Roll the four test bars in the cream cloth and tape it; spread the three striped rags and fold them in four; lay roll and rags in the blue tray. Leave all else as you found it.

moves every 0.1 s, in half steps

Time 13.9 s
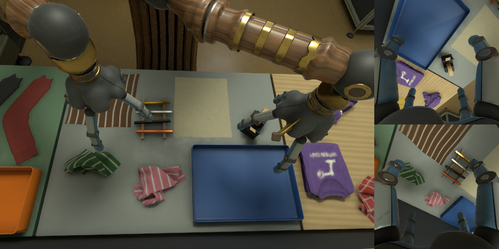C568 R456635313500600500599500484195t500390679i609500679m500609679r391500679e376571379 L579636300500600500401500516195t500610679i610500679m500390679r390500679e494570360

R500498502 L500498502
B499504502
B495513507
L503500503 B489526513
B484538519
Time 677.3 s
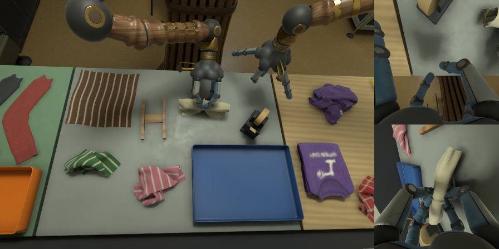C568 R533687348501569428569552550019t500481676i521509675m505520676r485491674e446597360 L591674377501600500430501429026t500523679i646500657m500477679r354500658e676545379

R497504523517500501500
R498502521515500500500
R499500517513500499500
R498498514509500499500
R496496509504500500500
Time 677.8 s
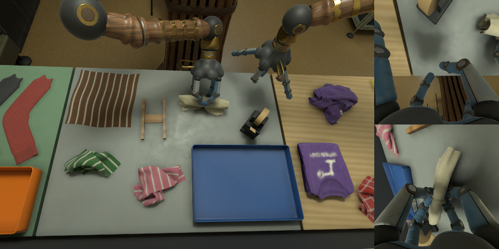C568 R533689353500578437569545556019t500481676i521509675m505520676r485491674e443597361 L591674377501600500430501429026t500523679i646500657m500477679r354500658e676545379

hold
hold
R499496502
hold
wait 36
R497502512502500501500
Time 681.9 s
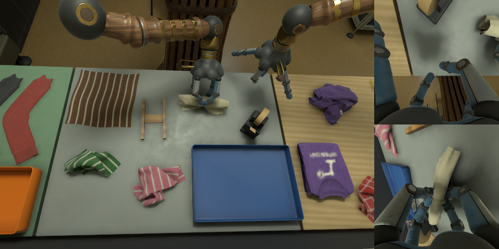C568 R533689354500579438569544557019t500481676i521509675m505520676r485491674e443597361 L591674377501600500430501429026t500523679i646500657m500477679r354500658e676545379

R498508521504500500500
R498510525
R498510525504500500500
R498508525504500500500
R499506523504500500500
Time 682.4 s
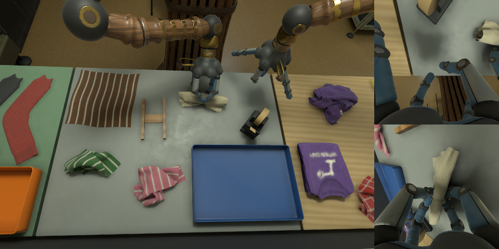C568 R533693360501581442569542559019t500481676i521509675m505520676r485491674e443599362 L591674377501600500430501429026t500523679i646500657m500477679r354500658e676545379

R498504521504500500500
R499502519
R498502516503500499500
R499500513
R499498508
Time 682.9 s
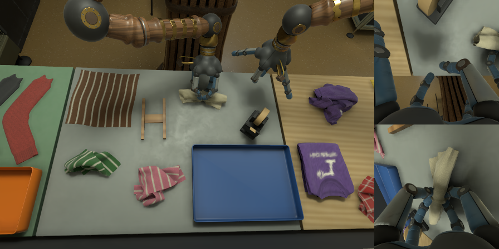C568 R533694363501583444570540560019t500481676i521509675m505520676r485491674e443601363 L591674377501600500430501429026t500523679i646500657m500477679r354500658e676545379

hold
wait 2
R499496502500500500500
hold
hold
R497496503
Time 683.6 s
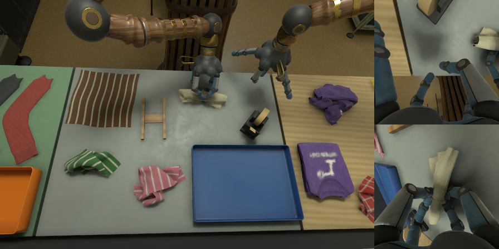C568 R533694363500583444569540560019t500481676i521509675m505520676r485491674e443601363 L591674377501600500430501429026t500523679i646500657m500477679r354500658e676545379

hold
hold
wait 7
R500498506503500499500
R498498510504500500500
R497498512504500500500
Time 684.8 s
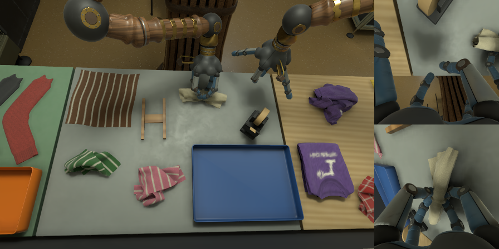C568 R533695364500584445569539560019t500481676i521509675m505520676r485491674e443601364 L591674377501600500430501429026t500523679i646500657m500477679r354500658e676545379

R498498510
R499498508503500499500
hold
R499500502
hold
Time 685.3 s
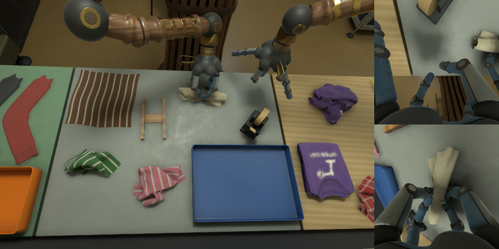C568 R533695365500585447569538561019t500481676i520509675m505520676r485491674e443601364 L591674377501600500430501429026t500523679i646500657m500477679r354500658e676545379

Ri474495484m496472482r523505485
Rt500512492i480496488m496479487r516504489
Rt500494499i501496498m496500497r495504499
R497498501t500485501i520496503m496521502r475504504
R497498501501500498500t500475503i526491504m496527503r472504505
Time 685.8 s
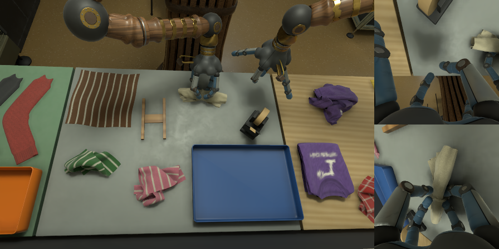C568 R533695365501585447569538561029t500475676i524506674m502524675r478493674e443601364 L591674377501600500430501429026t500523679i646500657m500477679r354500658e676545379

R497496501503500499500t500478503i527492505m497528504r474508505
Rt500488502i521494504m498523504r487506502
R499502502502500501500i517496503m499519503r495504500
R497504501502500501500i514498503m500513503
R497504501504500502500t500501500i512500503m501512503
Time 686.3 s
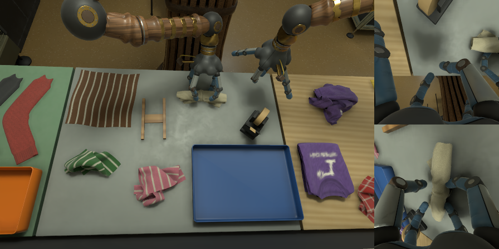C568 R533694365501586449570536562073t500453679i546497678m498546677r454500678e442600363 L591674377501600500430501429026t500523679i646500657m500477679r354500658e676545379

R497504503m502510503
R497502503502500501500i510502502
R497502503503500499500i509502502m503509503
R497500503504498500500i508503503
R497498503m503507503
